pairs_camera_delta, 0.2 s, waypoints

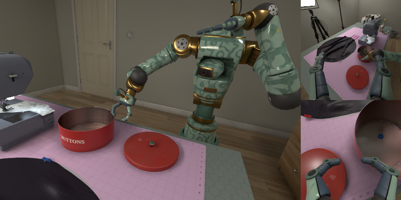R -119 69 547, -43 89 -14, -77 -29 57, 31, tips 0 -21 84, 0 21 85. L 159 -189 409, -94 29 -16, -24 -26 93, 83, tips 0 50 96, 0 -49 97. Camera 369, 8 -93 -35

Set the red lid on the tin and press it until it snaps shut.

R: position x=+88 y=+33 z=-9 rotation rx=+1.7 ry=-14.7 rz=-6.0 grip=+1 thumb thumb_x=+0 thumb_y=-1 thumb_z=+0 index index_x=+0 index_y=+0 index_z=+0 | L: position x=+0 y=+0 z=+0 rotation rx=+0.0 ry=+0.0 rz=+0.1
